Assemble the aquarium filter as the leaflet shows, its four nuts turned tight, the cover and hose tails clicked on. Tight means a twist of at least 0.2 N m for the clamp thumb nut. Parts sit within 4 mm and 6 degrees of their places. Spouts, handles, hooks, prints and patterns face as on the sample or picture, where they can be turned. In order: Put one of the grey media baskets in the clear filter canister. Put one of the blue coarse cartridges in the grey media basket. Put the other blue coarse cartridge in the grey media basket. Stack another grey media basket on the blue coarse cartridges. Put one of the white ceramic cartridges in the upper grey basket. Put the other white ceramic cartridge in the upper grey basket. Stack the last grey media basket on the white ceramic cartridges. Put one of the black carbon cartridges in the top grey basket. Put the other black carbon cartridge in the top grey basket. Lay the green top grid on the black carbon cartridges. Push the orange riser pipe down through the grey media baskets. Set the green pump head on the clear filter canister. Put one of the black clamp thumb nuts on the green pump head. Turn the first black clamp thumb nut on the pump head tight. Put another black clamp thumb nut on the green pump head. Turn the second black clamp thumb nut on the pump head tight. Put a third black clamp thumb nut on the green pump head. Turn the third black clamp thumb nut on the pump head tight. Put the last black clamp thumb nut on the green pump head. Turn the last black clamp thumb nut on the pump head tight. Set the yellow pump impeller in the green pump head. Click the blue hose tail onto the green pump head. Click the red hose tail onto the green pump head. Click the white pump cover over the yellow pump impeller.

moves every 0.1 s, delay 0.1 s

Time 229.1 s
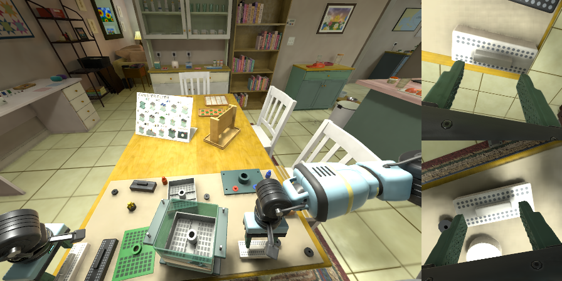C539 R539637285500598480400500499063e611557291 L389636276482598499509500400064e355552220

R498517500
R499519499
R500515499
R500508500
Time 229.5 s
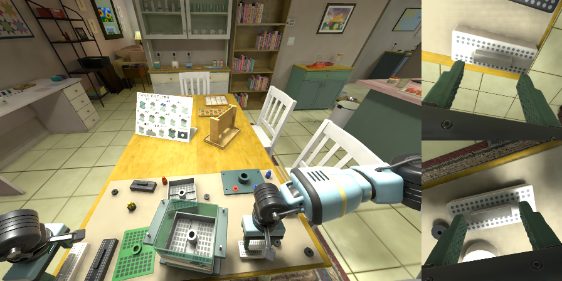C539 R538643284500598480400500498063e610561291 L389636275482598499509500400064e355552219

hold
hold
R500500500500499500460
R500500500500499500460
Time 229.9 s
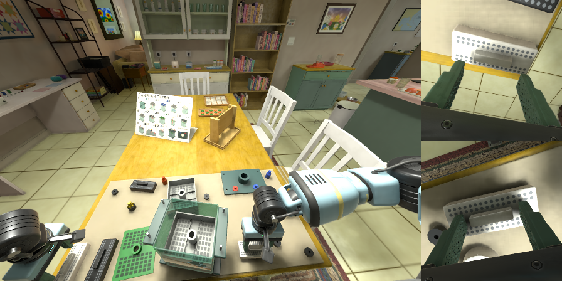C539 R538645284500598480400500498063e610562291 L389636275482598499509500400064e355552220

R500500500500500500460
R499500500500500500460
R500500500500500500490
R500500500500500500490
R500500500500500500490
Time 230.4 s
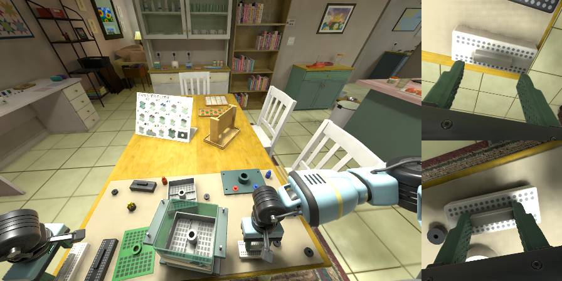C539 R538645284501598480400500498049e610562292 L389636275482598499509500400064e355552220

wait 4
R500488500
R500473500500498500500
R499456500500491500500e502474503
R497444500500483500500e497465506
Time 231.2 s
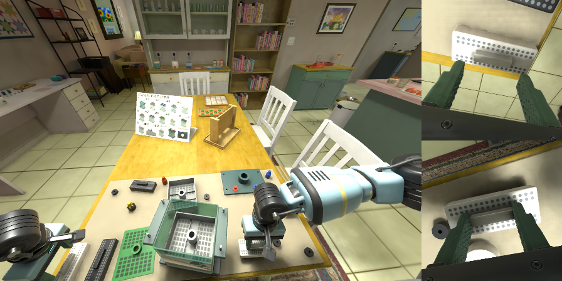C539 R538641284501598480400500497049e611559291 L389636275482598499509500400064e355552219

R494436500500474500500
R490435500500467500500
R484436500500464499500
R478438501500463499500
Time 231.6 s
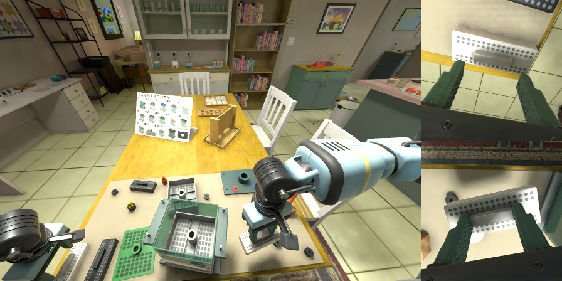C539 R536613284507598482408499461049e608544294 L389636275482598499509500400064e355552219

R469442502500463500500e461465514
R460450502500463500500e451468514
R449464503500463500500e440479515
R441480504500465500500e434489513
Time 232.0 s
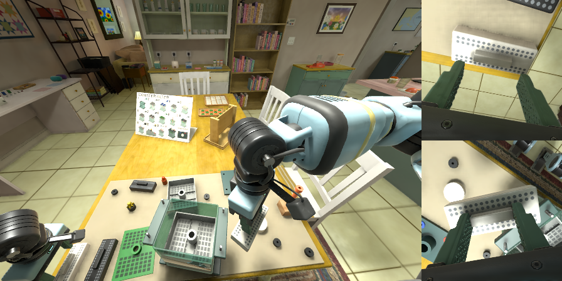C539 R523588285516598489443500418049e590529300 L389636275482598499509500400064e355552219

R443501503499473500500e438502510
R451518503500481500500e447510506
R469530502500489500500e467518505
R486534501e484518503
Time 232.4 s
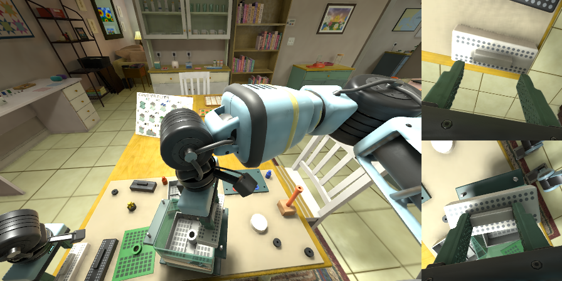C539 R499587287520598496482499402049e564528305 L389636275482598498509500400064e355552220

R498536501
R502535501
R503537500
R502535500
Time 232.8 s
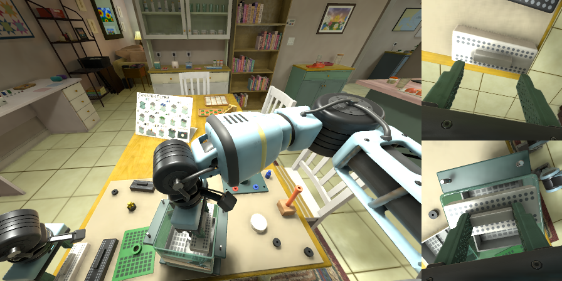C539 R496602287519598497486499401049e559537306 L389636276482598499509500400064e355552220

R501530500
R501523500
R501513500
hold
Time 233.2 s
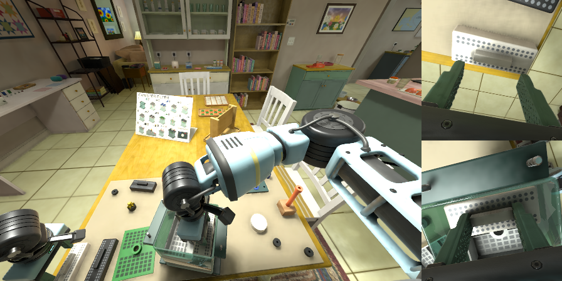C539 R496615287519598497485500401049e559545307 L389636276482598499509500400064e355552220

R500500500
hold
R500500500
R500505500
R501510501500500501500
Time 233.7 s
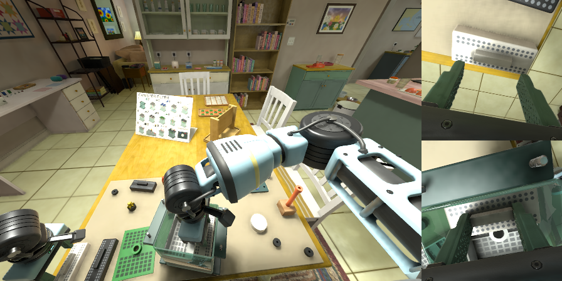C539 R496617287519598497485500401049e559545307 L389636276482598499509500400064e355552220

R501511501
R500509500
R499505500
hold
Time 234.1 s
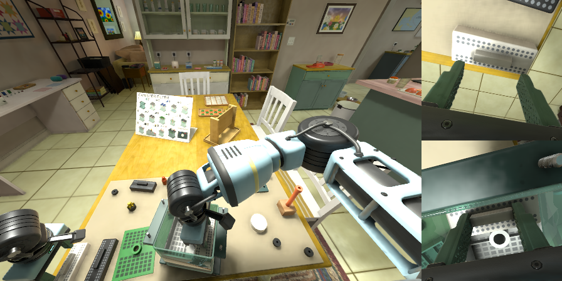C539 R497621287518598497486499401049e559548307 L389636276482598499509500400064e355552220

hold
hold
R500507500
R500514500501501499500
R501516500
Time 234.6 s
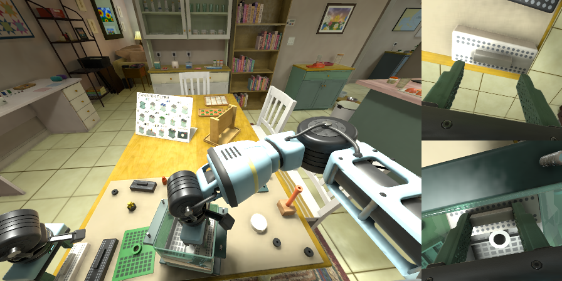C539 R497622287518598497485499401049e559549307 L389636276482598499509500400064e355552220

R500513500
R500510500
R500508500
R500505500
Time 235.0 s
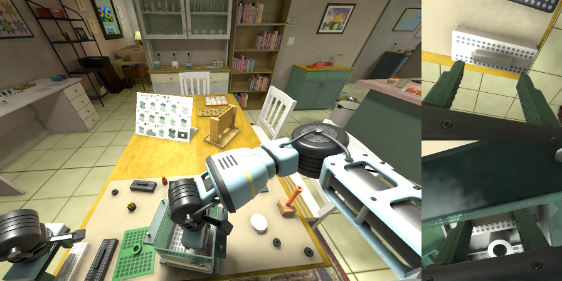C539 R497628287519598497485500401049e558552307 L389636276482598499509500400064e355552220

hold
hold
R500500500500500500513 L501509500
L502517501
